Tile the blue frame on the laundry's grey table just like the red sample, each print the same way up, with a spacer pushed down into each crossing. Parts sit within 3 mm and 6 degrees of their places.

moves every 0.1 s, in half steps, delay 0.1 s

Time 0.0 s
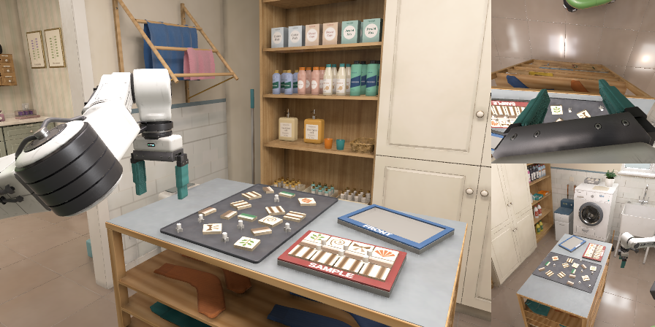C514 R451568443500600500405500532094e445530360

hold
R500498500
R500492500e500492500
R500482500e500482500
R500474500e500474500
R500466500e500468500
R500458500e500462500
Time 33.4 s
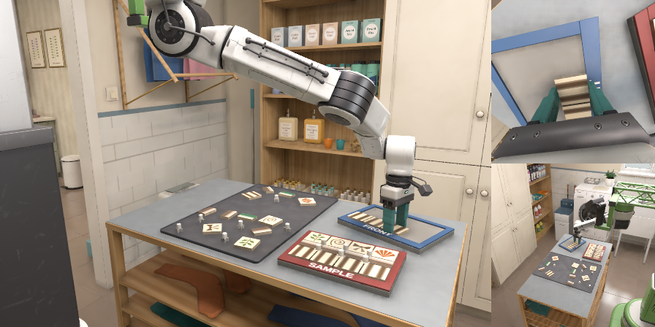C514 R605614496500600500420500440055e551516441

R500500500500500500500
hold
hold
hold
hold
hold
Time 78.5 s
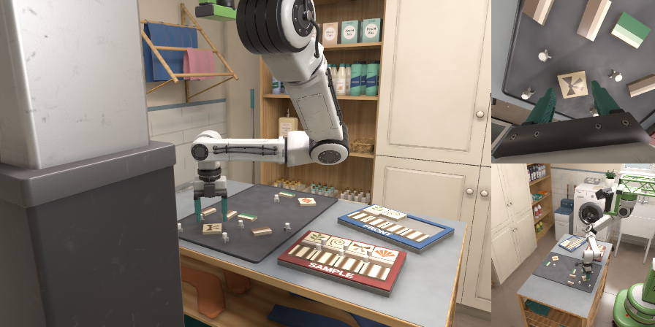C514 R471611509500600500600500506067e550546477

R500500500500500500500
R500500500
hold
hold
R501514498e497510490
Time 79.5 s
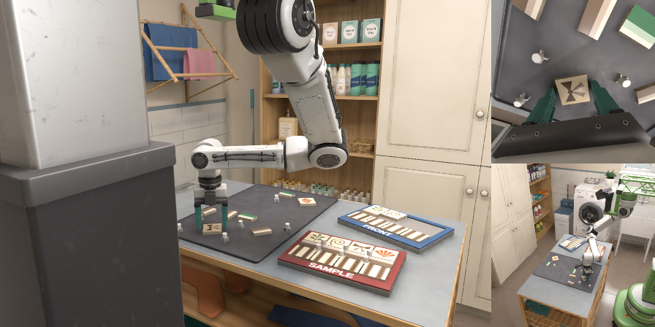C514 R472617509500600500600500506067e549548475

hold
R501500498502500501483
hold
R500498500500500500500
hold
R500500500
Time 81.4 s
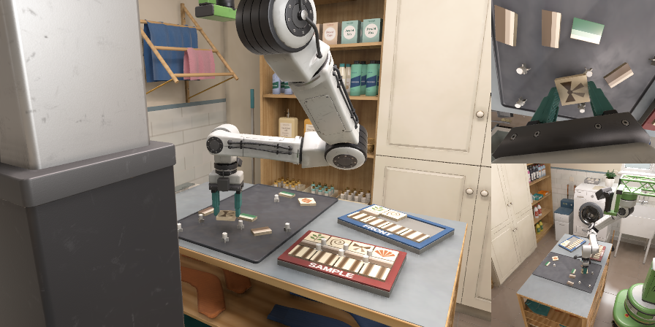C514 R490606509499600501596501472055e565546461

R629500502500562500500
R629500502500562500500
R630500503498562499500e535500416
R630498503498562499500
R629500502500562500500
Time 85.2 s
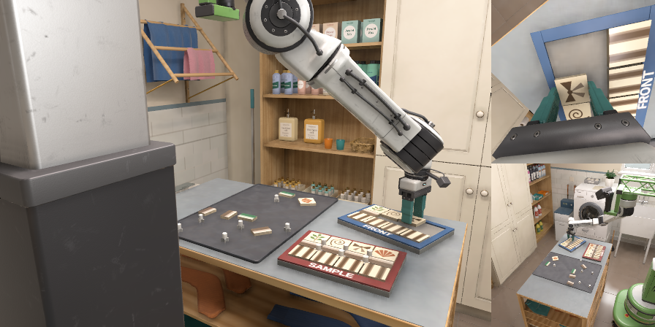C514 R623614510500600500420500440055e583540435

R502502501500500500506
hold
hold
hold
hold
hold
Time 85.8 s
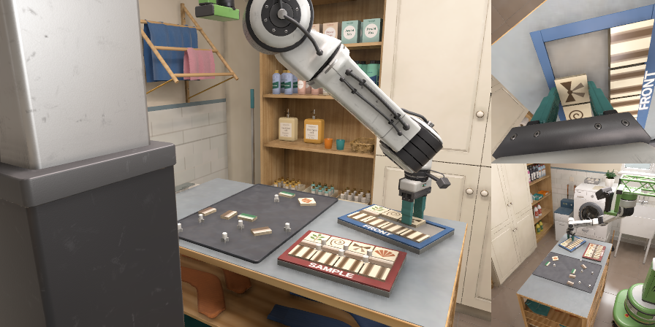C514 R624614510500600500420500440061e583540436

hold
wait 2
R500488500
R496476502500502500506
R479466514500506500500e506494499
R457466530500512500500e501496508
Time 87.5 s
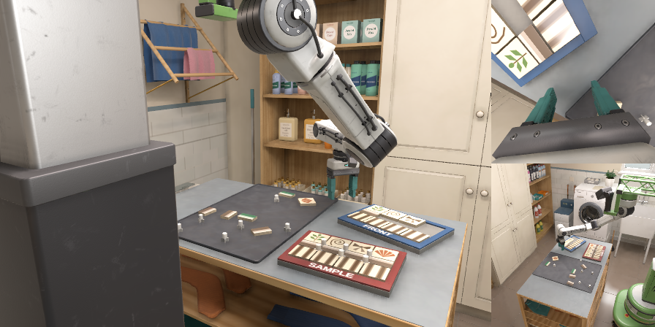C514 R573607549500600500402500480067e567542466

R409502567501522498500e449486567
R423508555502518501500e454488558
R448516539502512501500
R469524524502506501500
R487516510
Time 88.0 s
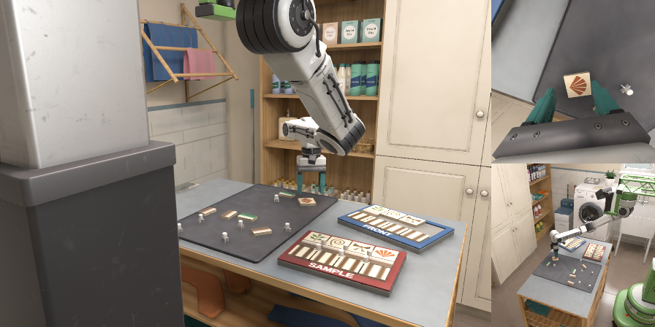C514 R553610564500600500400500496067e556539479

R496506502
hold
hold
hold
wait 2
R500514500
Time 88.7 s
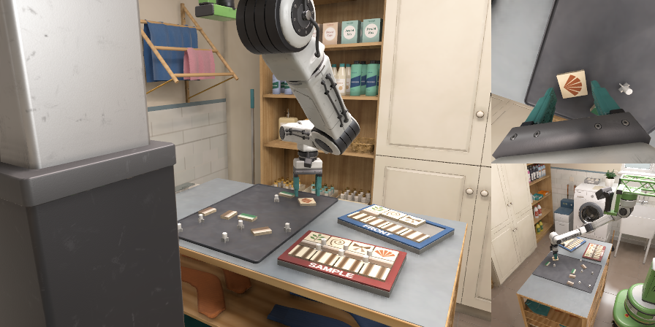C514 R552611565500600500400500496067e555540480

R500528500498500499500
R500528500
R500518500
R500510500
hold
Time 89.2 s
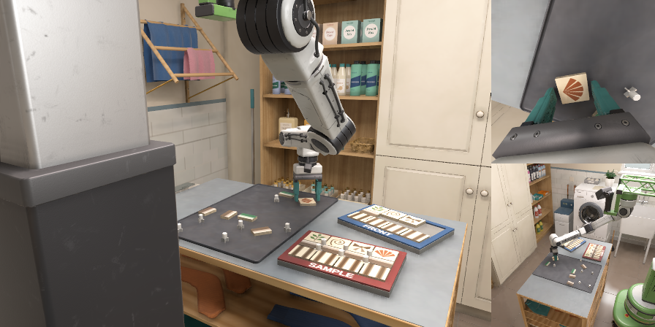C514 R552617565500600500400500496067e553540481

hold
R500498500501502498483
hold
R500500500500500500500
hold
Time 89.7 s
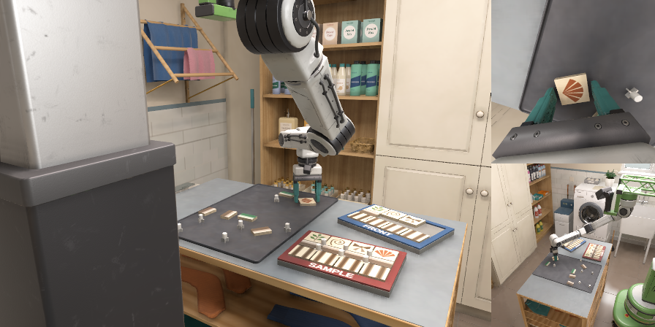C514 R552617565501600500400501497067e553540481

R500498500
hold
hold
hold
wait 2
R500480500
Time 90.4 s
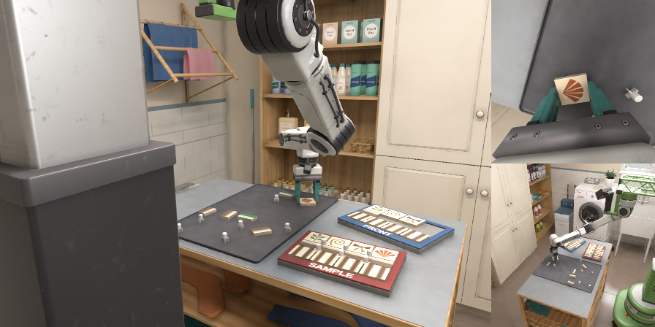C514 R552617565500600500400500497055e553540481

R502460497500502500500
R513450490500516500500
R524454478500532500500
R546468462500550500500e531516458
R567484445499564502500
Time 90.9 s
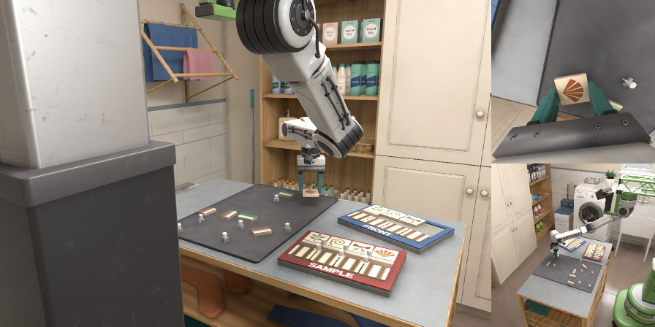C514 R558607560501600500402501519055e558542475

R579494435499572502500
R582498431500574500500
R585500431500574500500
R586500429500574500500e509526444
R585500431498574499500e509520452
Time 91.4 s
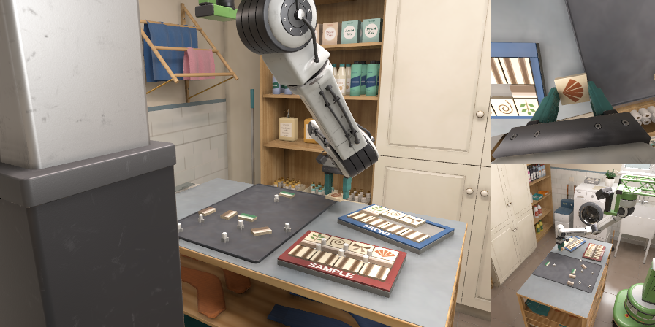C514 R579606542500600500435500576055e562551458

R585500431498574499500e505518456
R585500431500574500500
R586498432500574500500
R583498433500574500500
R583500433498574499500
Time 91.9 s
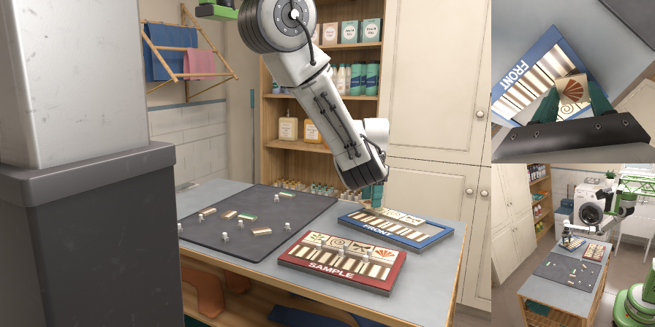C514 R602606524499600500498500600055e562555448

R585500431498574499500e511500476
R585500431500574500500e517496478
R583498433500572500500e516494482
R577500438500568500500e517492488
R568502446498560499500e516492489
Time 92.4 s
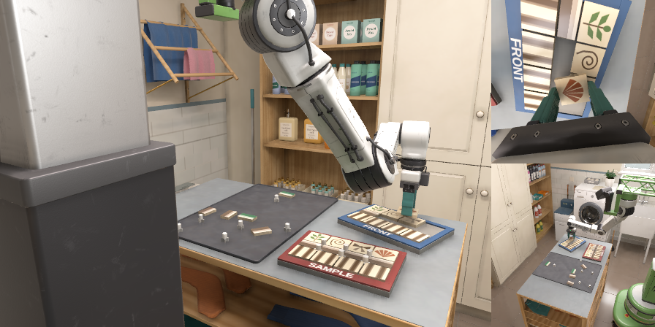C514 R623606506499600500561501579055e566554443

R556506455500550497500e513492492
R538514469501532498500
R522522481500516500500
R510518490500506500500
hold
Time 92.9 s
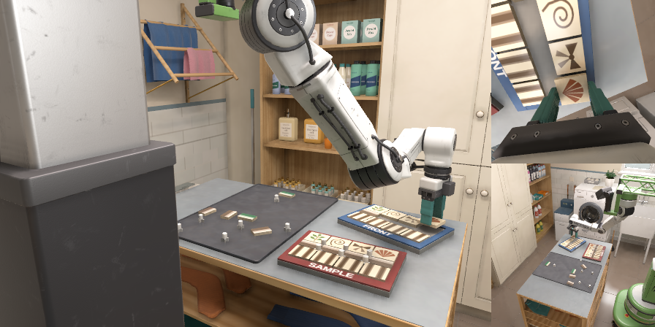C514 R632610498499600500580500560055e568552442

hold
hold
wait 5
R500500500
R499504502
R499508502
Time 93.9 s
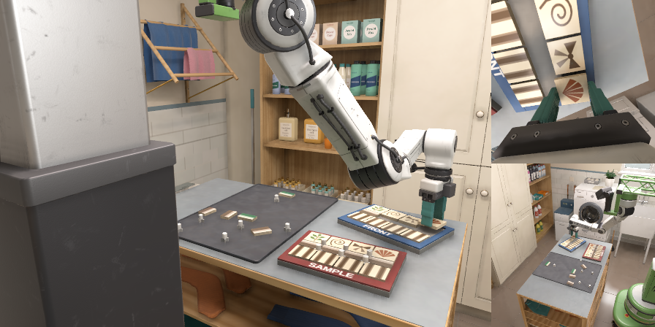C514 R632611498500600500580500560055e568552442

R500510500
R500508500
R500508500
R500508500
R501508498
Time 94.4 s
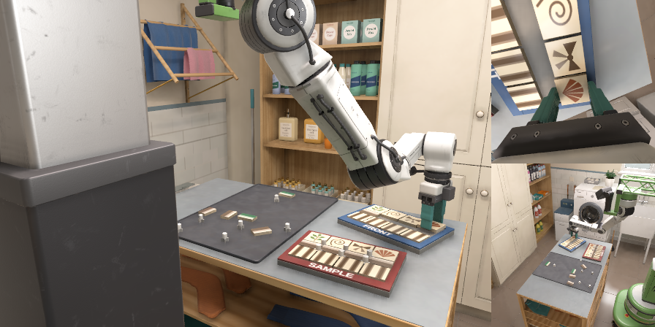C514 R632613498500600500580500560055e568552443

R503506500498500499510
R503502500500500500506
R500500500500500500500
hold
hold
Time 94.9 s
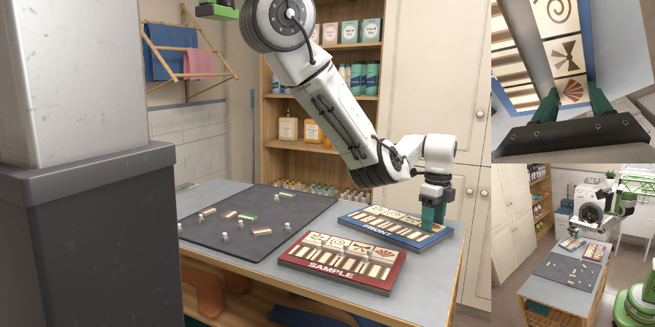C514 R633614498500600500580500560064e568552443

hold
hold
hold
R500486500
R496474499500498500506
R480468500500484500500
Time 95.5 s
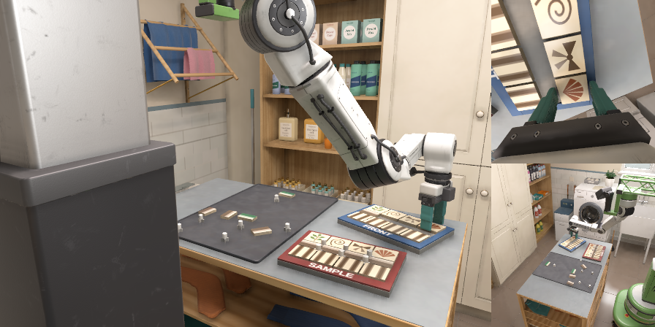C514 R632612498500600500579500561061e568552443

R457468500500468500500
R426478502500450500500
R403490502500436500500
R388498503499428502500
R385500503499426502500e437538470
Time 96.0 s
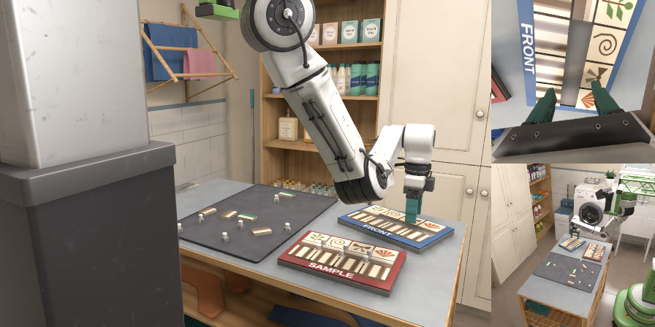C514 R612607499500600500543500590067e556561437

R383502502499424502500
R383502502499424502500
R380500503499424502500
R382500504499424502500
R382500504499424502500
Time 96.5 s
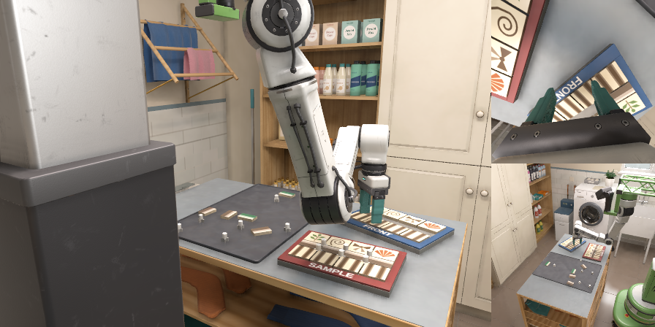C514 R582607500500600500475500597067e536570432

R383502502500426500500
R383502502500426500500
R383500502499424502500
R385500503497424500500
R385500503498424499500
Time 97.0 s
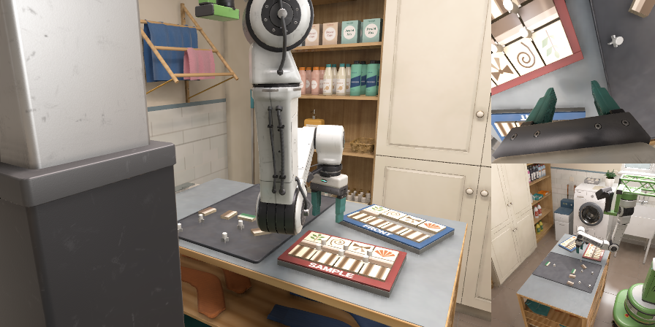C514 R551607501500600500419500558067e512573430

R383500502500426500500e413494489
R383500502500426500500e425492483
R388500503500428500500e446492479
R394502501500430500500e464494478
R409504501499440502500e474496481
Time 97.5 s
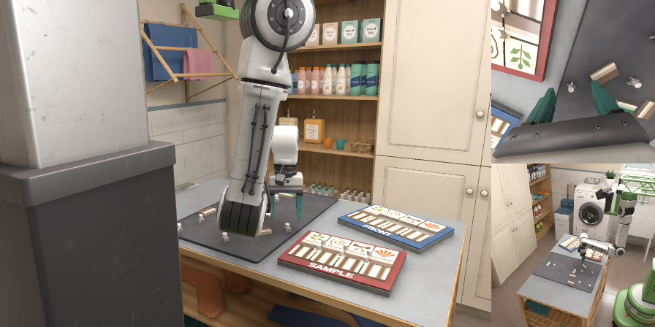C514 R521607502500600500400500495067e495571426

R423508502499450502500
R446516502500468500500
R467524500500482500500
R487518500
hold
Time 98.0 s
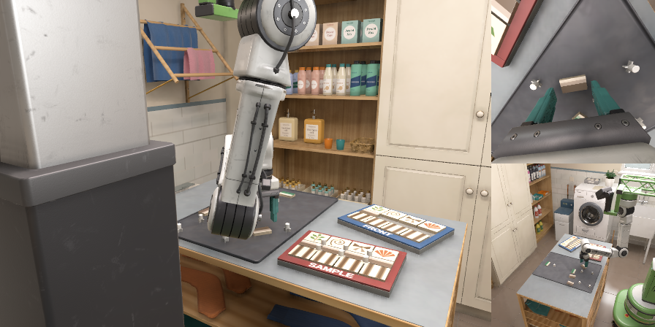C514 R508611503500600500405500468067e492571423

hold
hold
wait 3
R500514500
R500530500
R498530499
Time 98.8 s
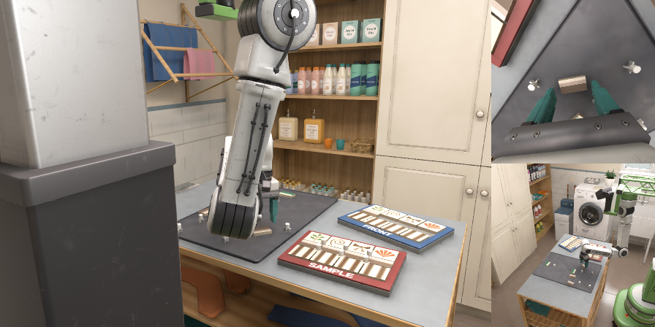C514 R509613503500600500405500469067e491570422

R500520497
R501510498
hold
hold
R500498500501500498483
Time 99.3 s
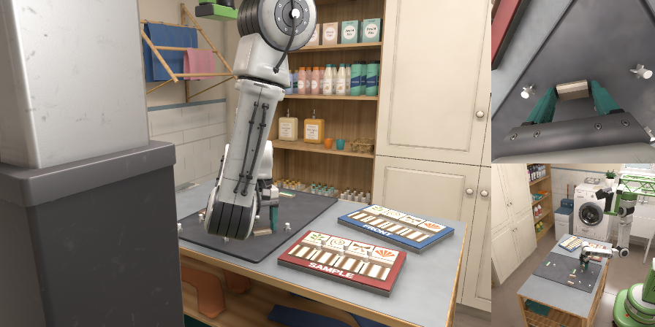C514 R509617503500600500405500469067e490570422

hold
hold
hold
R500500500
hold
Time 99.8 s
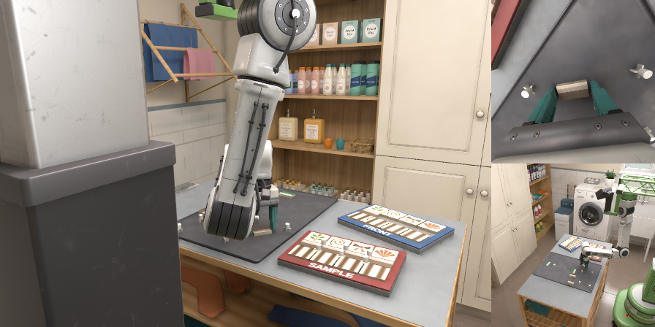C514 R508617503500600500405500469056e490570421

hold
hold
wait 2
R500480500
R504460501500496500500
R522450501500484500500
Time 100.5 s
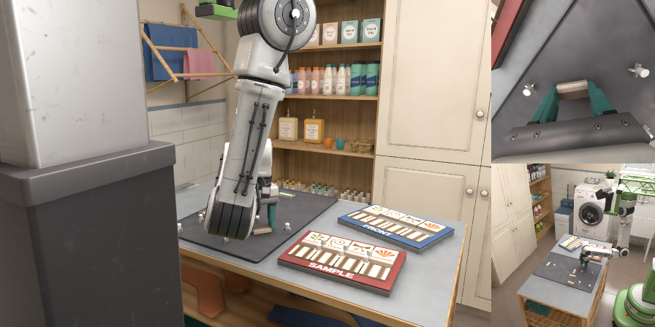C514 R509613503501600500405501468055e491570422

R547454500499468502500
R584468501499452502500
R614486501500438500500
R633496503500432500500
R639498502498430499500
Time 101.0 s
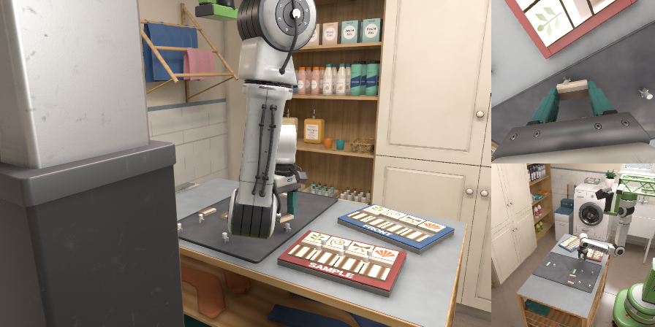C514 R532607503500600500429500429055e505573427

R640498500498430499500
R639500502500430500500
R639498502501430498500
R639498502501428498500e591488519
R639498502500428500500
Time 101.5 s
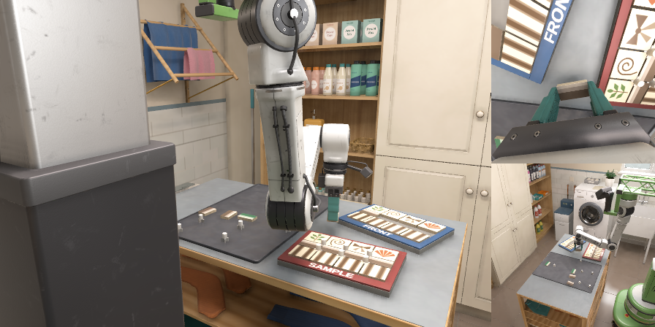C514 R569606503500600500487500401055e527571434

R640500500500430500500
R633498503501432498500
R629498502501434498500
R616500502500440500500
R599506502502450501500
